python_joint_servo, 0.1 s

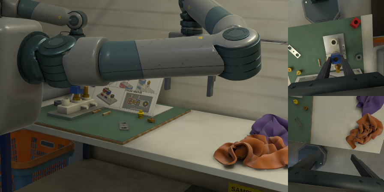R joints 116 78 -91 124 -72 107 -131, 417 -434 220, 0 0 -100, 0 -100 0, 128. L joints 108 31 -106 103 -76 81 68, 592 133 125, 0 0 -100, 0 100 0, 38. Torso joints 546. Base. Camera -775 -967 495, 84 49 -23, 51 -86 4
right.servo_j([2.016, 1.362, -1.583, 2.165, -1.249, 1.865, -2.290])
right.gripper.move(0.128)
left.servo_j([1.889, 0.540, -1.847, 1.793, -1.327, 1.408, 1.194])
left.gripper.move(0.038)
torso.move(0.546)
base.move(0.000, 0.000, 0.000)

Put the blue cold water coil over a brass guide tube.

left.servo_j([1.880, 0.541, -1.851, 1.799, -1.337, 1.400, 1.199])
left.gripper.move(0.028)
